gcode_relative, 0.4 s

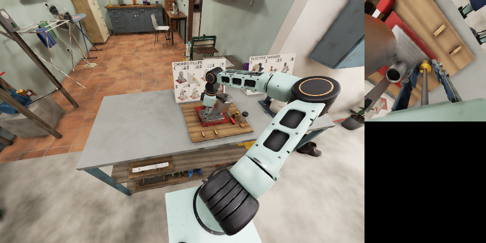R 509 -136 79, 1 1 -100, -88 47 -1, 42. Base. Camera -4 120 656, 64 -12 -75, -19 -98 0

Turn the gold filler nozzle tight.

G91 G1 X0.1 Y0.2 Z0.0 A-0.5 B0.1 C45.1 S42.6
